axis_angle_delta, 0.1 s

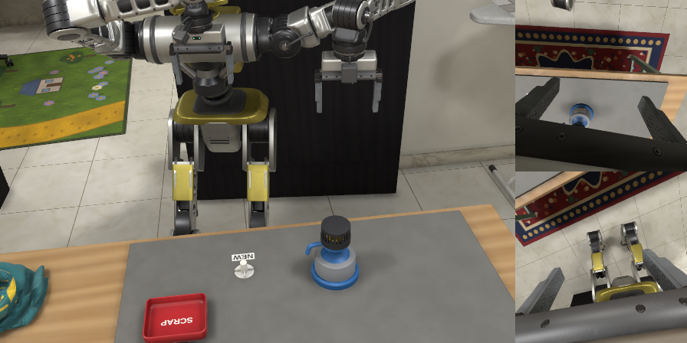R 276 46 317, 0 0 -100, 0 -100 0, 110. L 340 371 275, 0 0 -100, 0 100 0, 110. Base. Camera 1421 314 866, -81 -11 -58, -10 99 -6

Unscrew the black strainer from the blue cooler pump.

right position: 0.0 0.1 0.0
left position: -0.1 0.1 0.0
base: 0.0 0.0 6.3
